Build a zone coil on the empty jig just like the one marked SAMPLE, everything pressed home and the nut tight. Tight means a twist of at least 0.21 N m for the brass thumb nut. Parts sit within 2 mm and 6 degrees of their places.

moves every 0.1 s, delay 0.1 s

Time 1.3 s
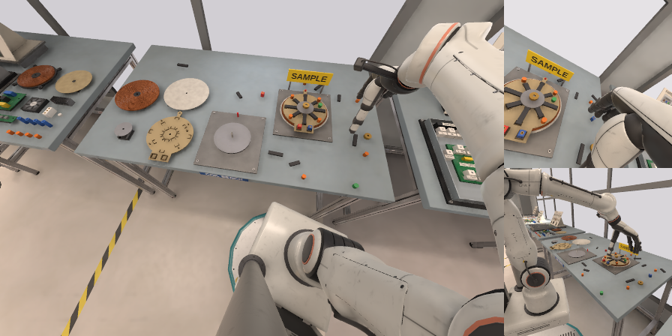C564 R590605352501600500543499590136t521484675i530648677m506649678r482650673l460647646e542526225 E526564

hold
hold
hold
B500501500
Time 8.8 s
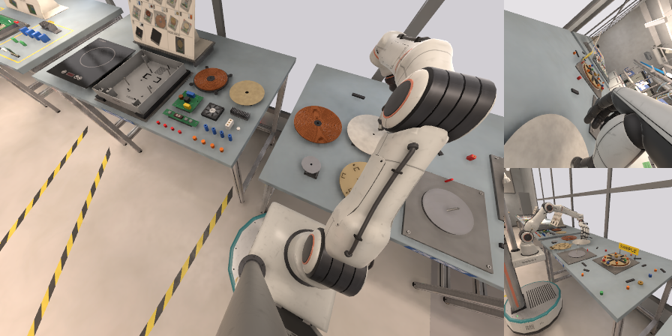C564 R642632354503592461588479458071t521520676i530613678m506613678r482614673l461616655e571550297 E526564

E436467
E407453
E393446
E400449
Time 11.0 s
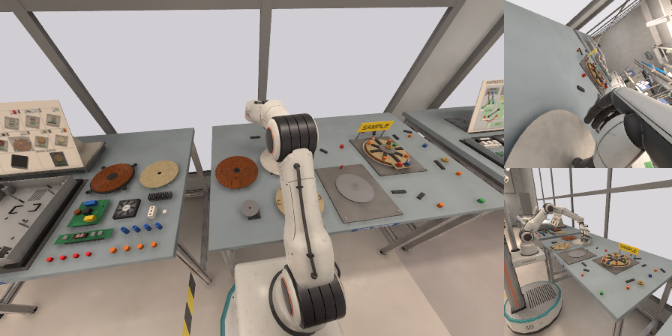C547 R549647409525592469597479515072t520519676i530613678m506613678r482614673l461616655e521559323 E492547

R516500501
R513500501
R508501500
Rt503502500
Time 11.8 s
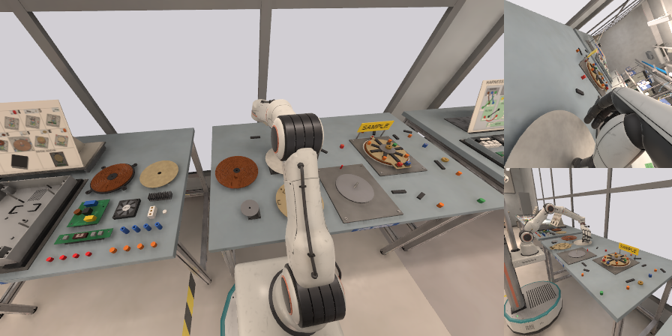C547 R556647409524593472597480516073t520519677i530613678m506613678r482614673l461616655e524557321 E492547

R505499494513497501500
R505500494514498501500
R506501494514498501500t503502500
R507501495512498501500
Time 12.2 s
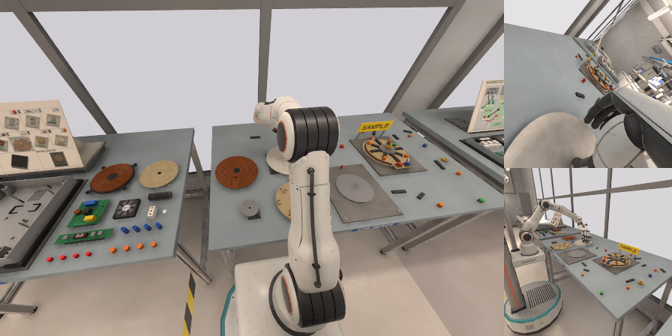C547 R557646409522597489597480515072t521519677i530613678m506613678r482614673l461616655e526550314 E492547

R508502496510498501500
R509502497508498500500
R510502498505499499500
R511502499t501502500
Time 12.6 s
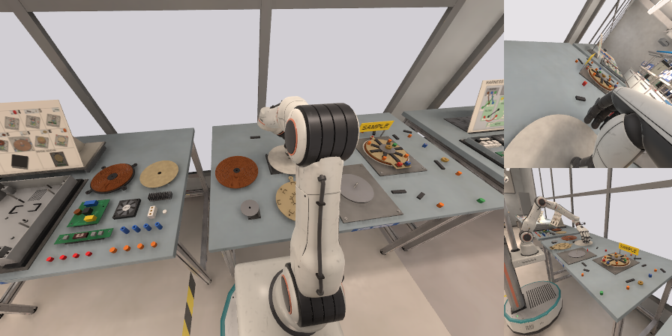C547 R560646409519598503597481516072t523520677i530613678m506613678r482614673l461616655e528544306 E492547

hold
R501502499499500498500t500502500
R496502499498501498500t499502500
R495502499498501498500
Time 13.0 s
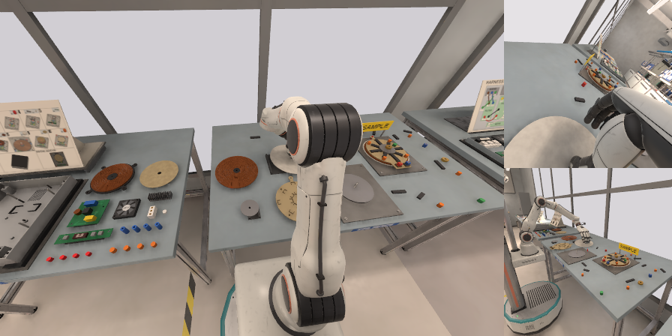C547 R561646409520598502597480515069t523523676i530613678m506613678r482614673l461616655e528544306 E492547

R494502499
R494502499498500499500t498496501
R494501499497500499500t498493501
R494501499t498491501
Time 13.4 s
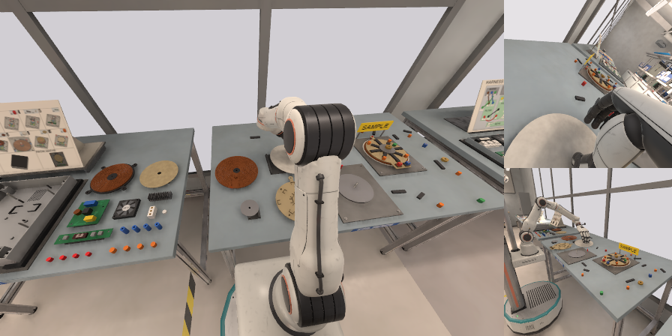C547 R559647409521598499597479516065t522526676i530613678m506613678r482614673l461616655e527545307 E492547

Rt499490500
Rt500491500
R499502498t500491500
Rt500491501
Rt500498501i500498500m500498500r500497500l500497500
R499499498t501506500i500492500m500492500r500492500l500491500
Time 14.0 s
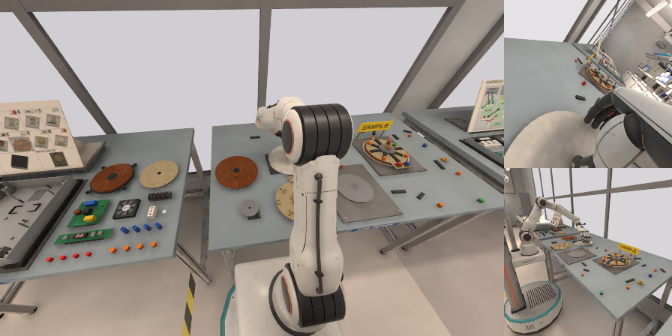C547 R558646409521598499597479516068t521523676i530613678m506613678r482614673l461616655e527545307 E492547

R500496499499500501500t501509500i500488500m500488500r500488500l500489500
R509491502496501507500t500504499i500499500m500501500r500496500l500496500
R520486505493501514500t501514497i500495499m500498499r500496500l500497500
R531486507490501522500t500499500i500498500m500497500
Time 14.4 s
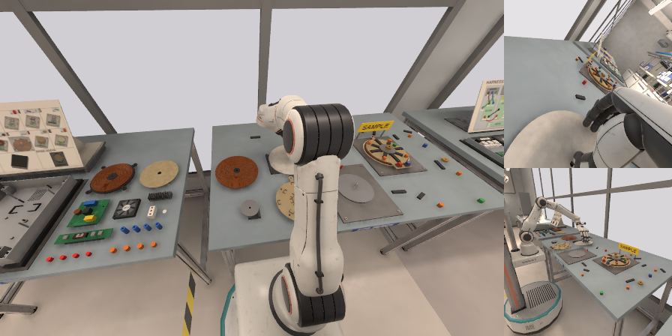C547 R560644409514599495598487515054t521530676i530605678m506607678r482604673l461607655e530546308 E492547

R536489508490500528500t500500501m500496500
R532495506496500529500t499495502i500502501m500501501r500499500
R524500502502501528500t501513498i500495499m500498499
R516504499506503525500t500501500i500498500m500498500
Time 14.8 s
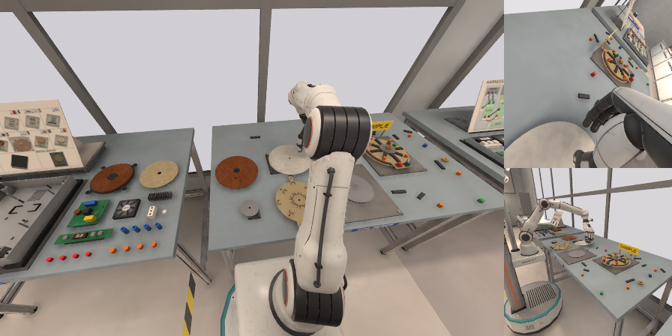C547 R571641411475595484595527515050t521532677i530602678m506604678r482602673l461605655e543549312 E492547

R513507498506504522500t500507499i500496500m500497500
R510510499505503517500t499493501i500502501m500499501
R506511499503502512500
R502510499501502508500
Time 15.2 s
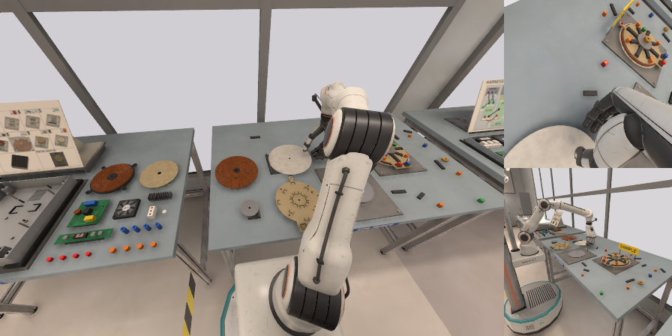C547 R574644412449586490584552514041t522538676i530599678m506601678r482601673l461605655e550550312 E492547

R501508499500501504500
hold
hold
R500499498
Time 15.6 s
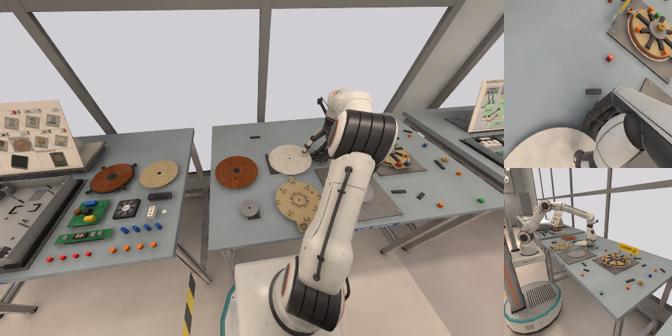C547 R574647412442581491580558513047t521532676i530601678m506600678r482601673l461605655e552552313 E492547

hold
hold
hold
R499499499
R498499499
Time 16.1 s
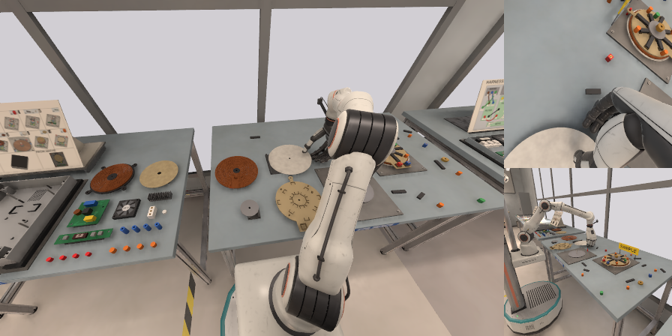C547 R575647412443581491580558513047t521532676i530601678m506600678r482601673l461605655e552552313 E492547

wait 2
R500499499
hold
R498499499500500501500
R493499498
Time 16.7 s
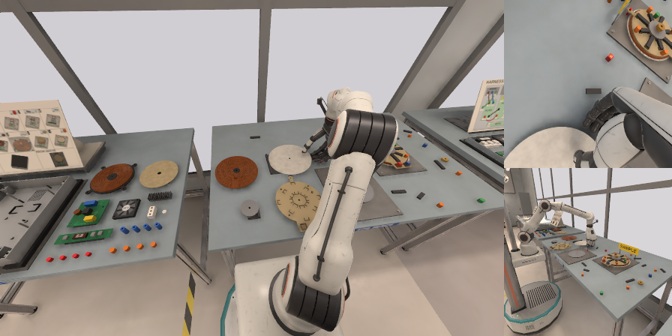C547 R574647412442581491580558513047t521532676i530601678m506600678r482601673l461605655e552552313 E492547

R489499497500500501500
R486499497500500501500
R483499497499500502500
R481499496499500502500
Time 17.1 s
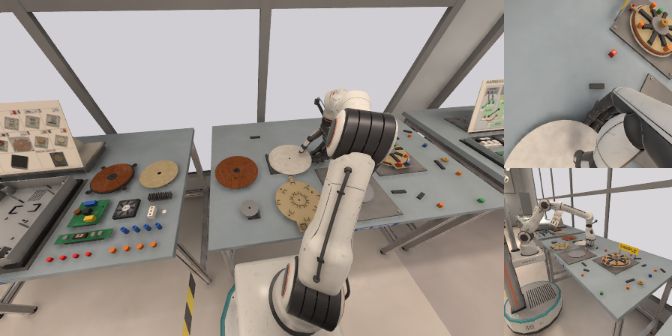C547 R568647411441580491579560513047t521532676i530601678m506600678r482602673l461605655e550551312 E492547

R484497497499500505500
R490493498499500511500i500499500m500501500
R498490499498500517500
R502487499497500521500l501499500
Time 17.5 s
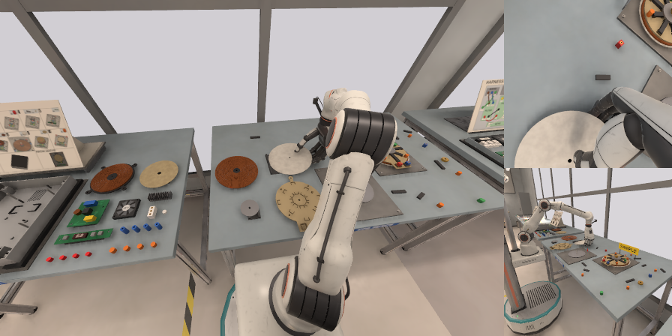C547 R563644410430570489570571511047t521532676i530601678m506601678r482601673l460605655e553552314 E492547

R503487499497500521500
R503488499498500518500
R502491500499500513500i500499499
R501495500
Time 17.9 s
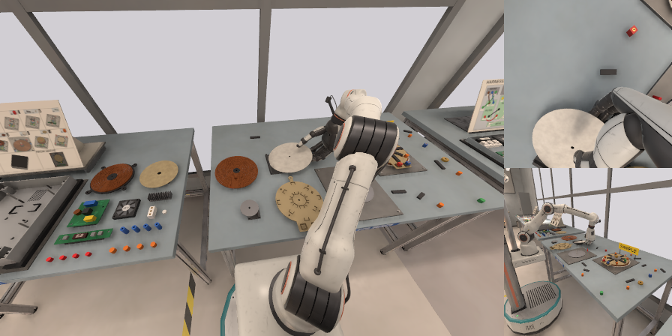C547 R563639410414550487549587508047t521532676i530600678m506601678r482601673l461605655e560559318 E492547

R500498499500500502500
hold
hold
hold
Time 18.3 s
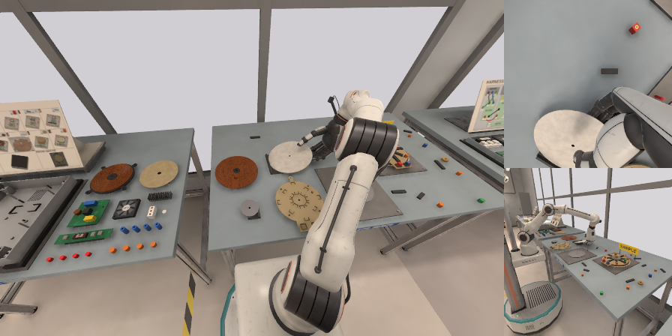C547 R563638410414549487548587508047t521532677i530600677m506601678r482601673l461605655e561560319 E492547

Rt500503500i500499500m500497500r500497500l500497500
Rt500505500i500497501m500495500r500495500l500495500
Rm500495500r500495500l500495500
Rt500504500i500496500m500495500r500495500l500495500
Rt500504500i500493500m500495500r500495500l500495500
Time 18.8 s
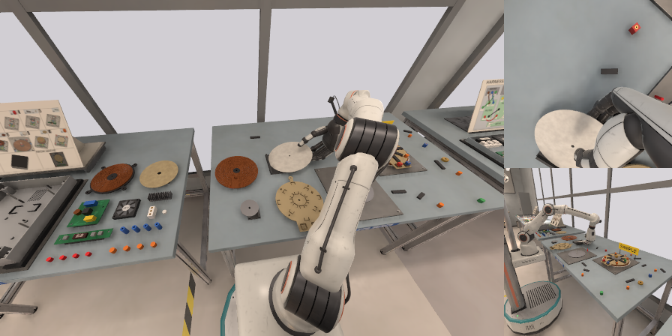C547 R563638410414549487548587508039t521537676i530598678m506596678r482596673l461599655e561560319 E492547

Rt500504500m500494500r500495500l500495500
Rt500504500i500494500m500494500r500495500l500495500
Rt500504500i500493500m500494500r500495500l500495500
Rt500504500i500493500m500494500r500495500l500495500
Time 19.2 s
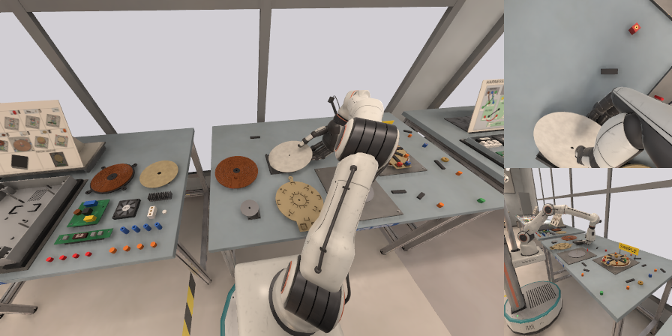C547 R563638410414549487548587508027t521542677i530590678m506589678r482590673l461593655e561560319 E492547

Rt500504500i500493499m500494499r500495500l500495500
Rt500504500i500493499m500494499r500495500l500495500
Rt500504500i500494500m500494500r500495500l500495500
Rt500504500i500495500m500495500r500494500l500495500
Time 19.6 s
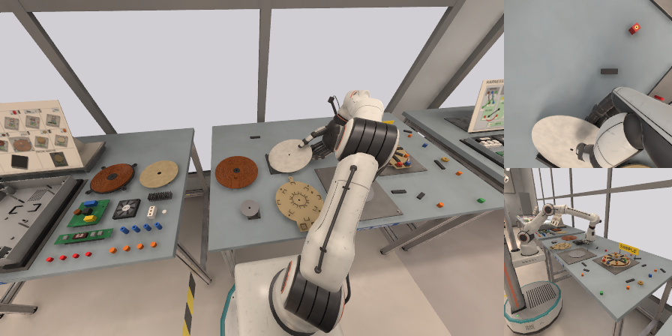C547 R563638410414549487548587508013t522547677i530581678m506582678r482583673l461586655e561560319 E492547

Rt500504500i500495500m500495500r500494500l500495500
Rt500505500i500494500m500494500r500494500l500495500
Rt500505500l500495500
Rt500505500
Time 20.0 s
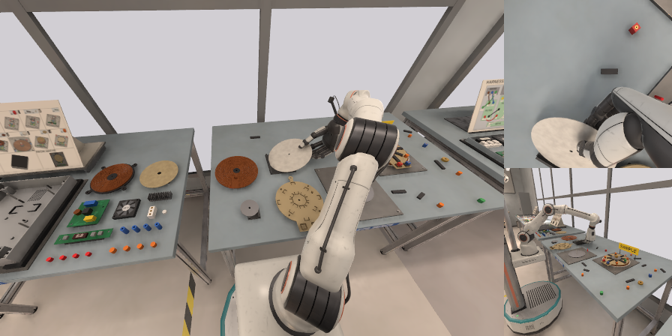C547 R563638410414549487548587508001t522552677i530575679m506575678r482576673l461579655e561560319 E492547

Rt500501500r500498500l500498500
Rt500507498i500494498m500497499r500495500l500495500
Rt501514495i499490496m500495497
Rt502520493i499488495m500494497
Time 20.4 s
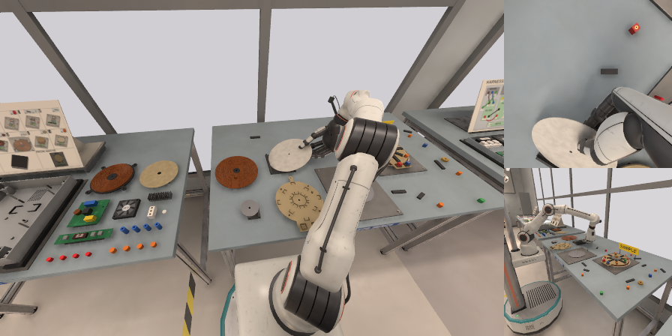C547 R563638410414549487548587508000t522554677i530573679m506573678r482572673l460574655e561560319 E492547

R499498499r501497498
R499495499i499487495
R500490499
R500484499t501519493r500499499
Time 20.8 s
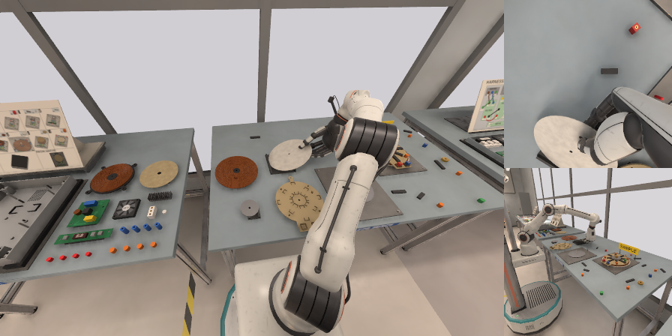C547 R563637410414549487548587508000t522555676i530573678m505572677r483570673l460572655e561559318 E492547

R500478499
R500472498
R501468497
R508469492500500500500
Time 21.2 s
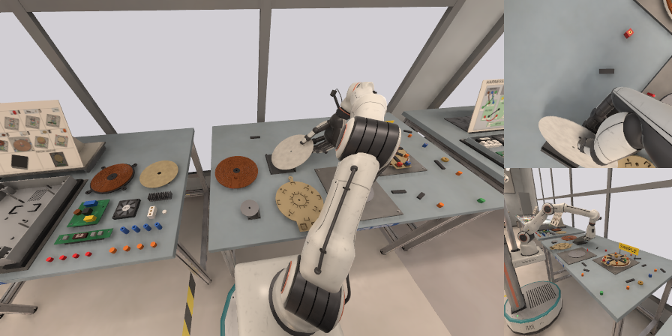C547 R564627410414549487548587508000t522555676i530573678m505572677r482571672l460572655e560557317 E492547

R516473486499502500500
R525478478499503501500
R531482473500503501500
R534487470500503501500
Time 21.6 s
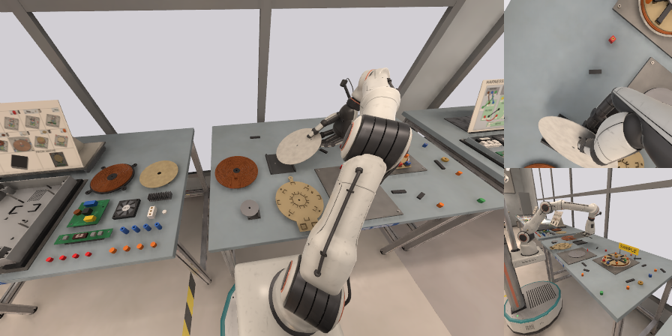C547 R572617403414549490549587506000t522555676i530573678m505572677r482571672l460572655e563554311 E492547

R534489469500504501500
R534491469500504500500
R535492468499503500500
R535494469499503500500
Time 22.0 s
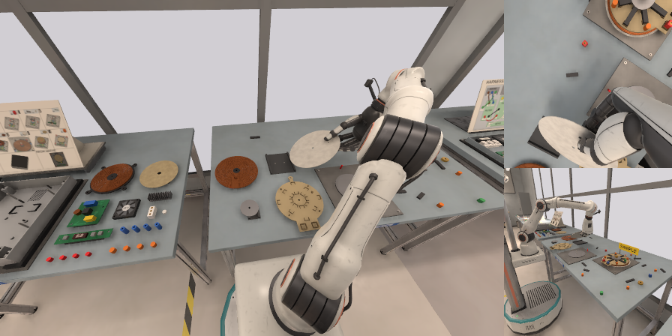C547 R587612391413549496549587503000t522555676i530573678m505572677r482571672l460572655e566550303 E492547

R535496469500504500500
R535499469500504500500
R534501469500503500500
R533506469499503500500
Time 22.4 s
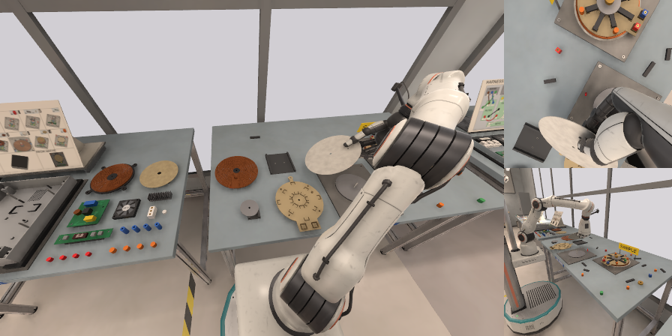C547 R603612378413549502549587500000t522555676i530573678m505572677r482571672l460572655e571549298 E492547

R534509469499504500500
R533511470500504500500
R532512471500504500500
R526516475
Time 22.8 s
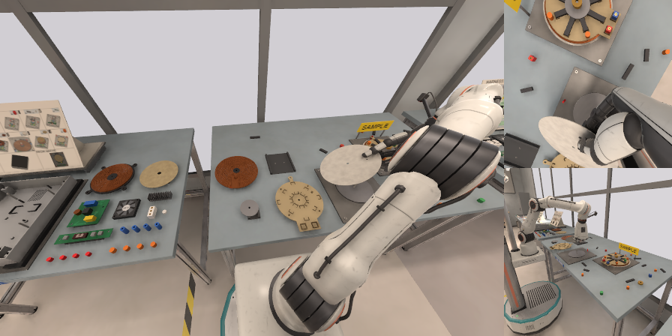C547 R618616366413549507549587497000t522555676i530573678m505572677r482571672l460572655e577550293 E492547

R520520481499502499500
R513521489
R508520495
R507519498
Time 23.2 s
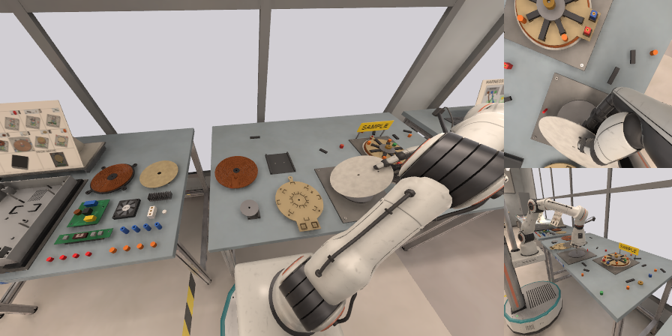C547 R626624359413549509549587495000t522555676i530573678m505572677r482571672l460572655e581553293 E492547

R509518499500501500500t501520493i498486495r500499500
R510515499
R508514499
R505509499
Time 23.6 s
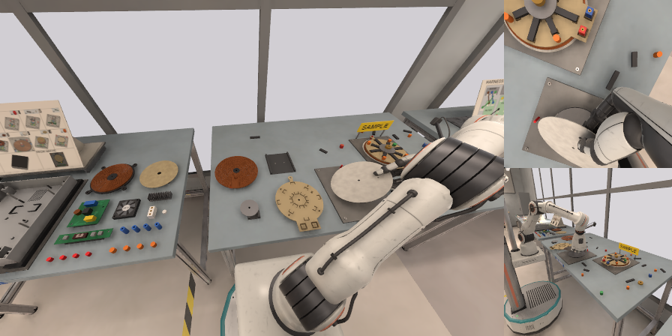C547 R630632359413549509548587494000t522555676i530573679m505572677r482571673l460572655e584556294 E492547

R502506499
R501502500
hold
hold
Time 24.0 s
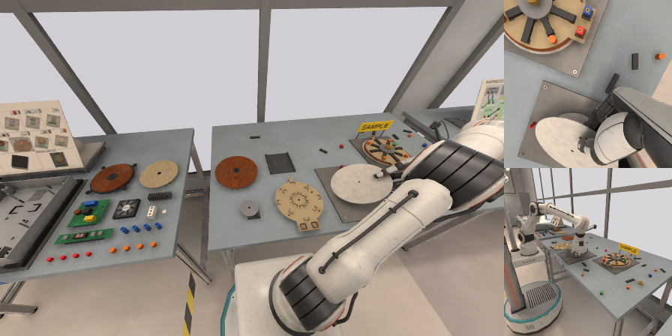C547 R632635359413549509549587494000t522555676i530573679m505572677r482571673l460572655e586557294 E492547

hold
R498500500
R498500501501501500500
R499501501
R500501500
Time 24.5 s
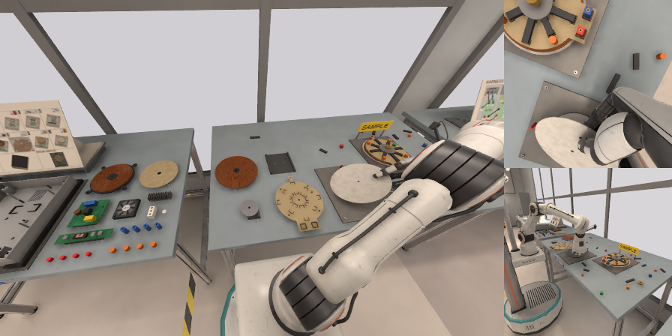C547 R632635359413549510548587495000t522555676i530573679m505572677r482571673l460572655e585557294 E492547

R499500500m501497499
hold
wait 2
R500501500
R500503500
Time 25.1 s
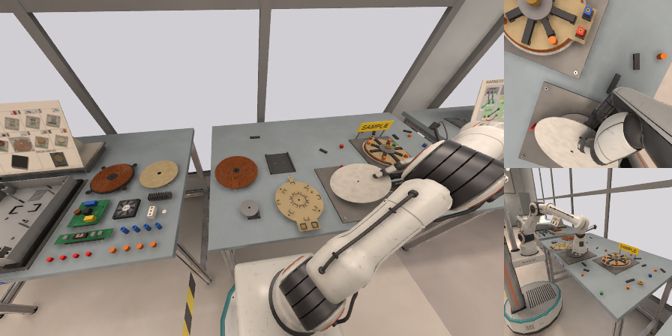C547 R632636360413549510549587495000t522555676i530573679m506572678r482571673l460572655e585557294 E492547

R500504500
R500504500
R500505500
R500505499
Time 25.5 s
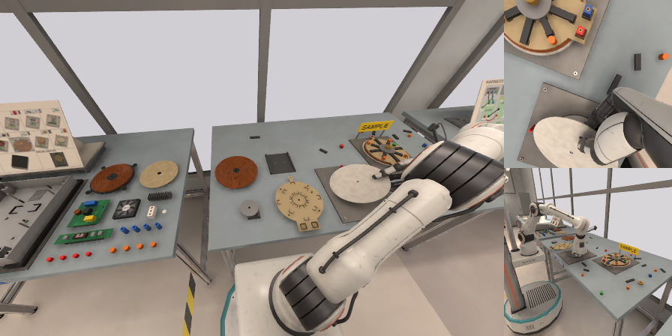C547 R632638360413549510548587495000t522555676i530573679m506572678r482571673l460572655e586558295 E492547

R500506499
R500507499
R500508500500501499500
R500508500
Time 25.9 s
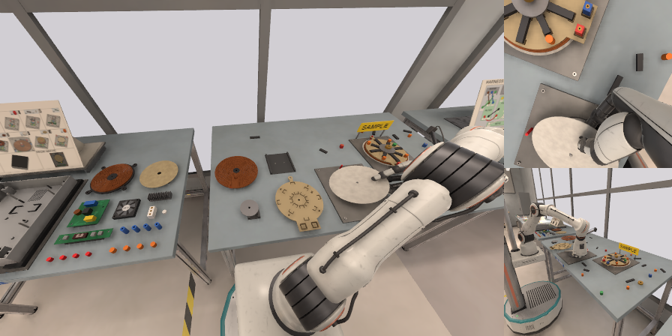C547 R633641360413549511548587495000t522555676i530573679m506572678r482571673l460572655e587559295 E492547

R499508499
R499507499
R500504500
hold
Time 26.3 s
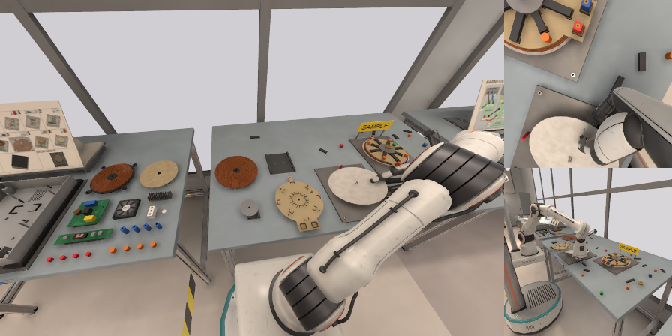C547 R633644360413549511548587495000t522555676i530573679m506572678r482571673l460573655e588559295 E492547

Rl501498499
hold
R499499500500500499500t501515495i499489496m500498499l501499499
R498499500500500498500t500505499i500496499m500499500r500499500l500499500
R498498500499500496500t500499500i500501500m500501500r500501500l500501500
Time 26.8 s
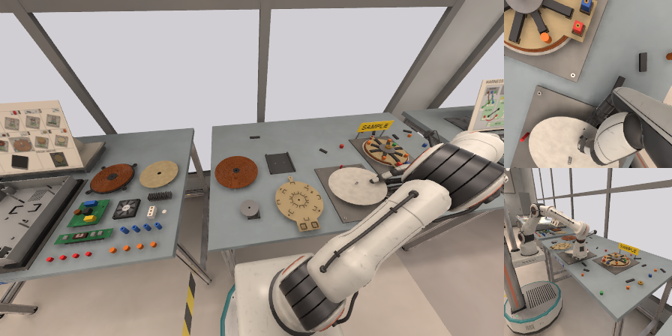C547 R633645360414549511549587495000t521554677i530573679m506572678r482571673l460574655e587559295 E492547

R498498500499500494500t500499500i500501500m500502500r500502500l500501500
R498498500499500493500t500499499i500505501m500503500r500503500l500502500
R498497500499500493500t501501499i500503500m500503500r500503500l500502500
R498497500498500492500t501498499i500508500m500507500r500507500l500505500
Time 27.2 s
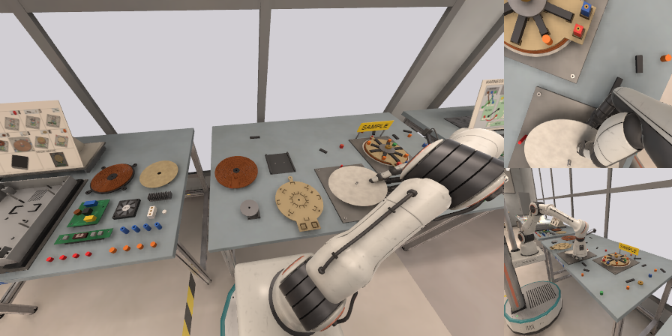C547 R633644360418556511556583494005t521549677i530575679m506575678r482574673l460576656e584556294 E492547

R498497500498500492500t501492499i500514497m500512500r501509499l501515500
R498498500499500492500t500486499i500522497m500514500r500516500l501519499
R499498500499500492500t500491500i500516498m500511500r500511500l501514500
R499498500499500492500t500498500i500505501r500509500l500506500
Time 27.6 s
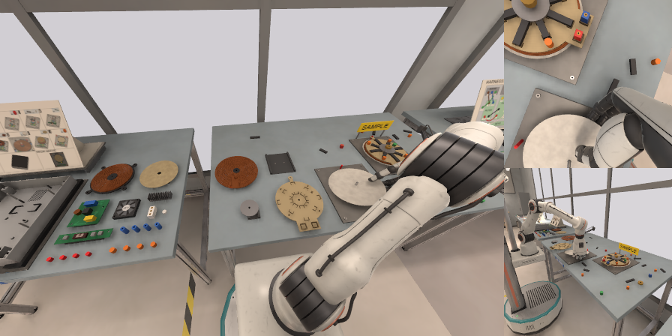C547 R633644360425565509565576493034t521538676i530595677m506590678r482590673l461596655e578551293 E492547

R499498500499500492500i500498501
R500498500499500492500t500502500i500497501r500502500
R503499499499500494500
R505501499499500495500
